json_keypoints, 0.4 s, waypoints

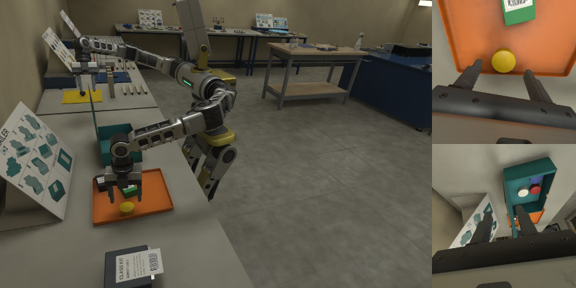R 516 -236 246, 8 49 -87, -99 13 -2, 44. L 539 382 68, 0 0 -100, -93 38 0, 77. Base. Camera 708 1100 708, -51 -70 -50, -83 54 9
{"right": {"points": [506.3, -295.0, 350.0, 548.1, -240.3, 246.7, 484.7, -231.9, 245.3]}, "left": {"points": [539.1, 382.6, 188.3, 494.1, 400.8, 68.2, 584.4, 364.1, 68.3]}, "base": [0.0, 0.0, 0.000]}

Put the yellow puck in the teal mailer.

{"right": {"points": [506.5, -294.9, 350.0, 548.3, -240.1, 246.6, 484.9, -231.8, 245.2]}, "left": {"points": [539.3, 382.9, 142.6, 494.5, 401.1, 22.4, 584.8, 364.3, 22.8]}, "base": [-0.1, 0.0, 0.000]}
